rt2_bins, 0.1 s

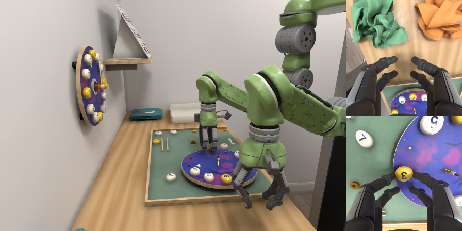R 460 -82 68, 0 0 -100, 0 100 0, 32, tips 18 -24 147, 18 25 147, -18 18 145, -18 -19 145. L 431 339 123, 0 0 -100, 98 -18 0, 29, tips 19 23 147, 18 -23 146, -18 -23 146, -18 22 146. Base. Camera 643 784 463, -5 -96 -29, -100 6 -2

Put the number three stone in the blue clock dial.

0 128 128 125 128 128 128 220 128 128 128 128 128 128 128 128 128 128 128 128 128 128 128 128 128 128 196 128 128 128 128 128 128 128 128 128 128 128 128 128 128 128
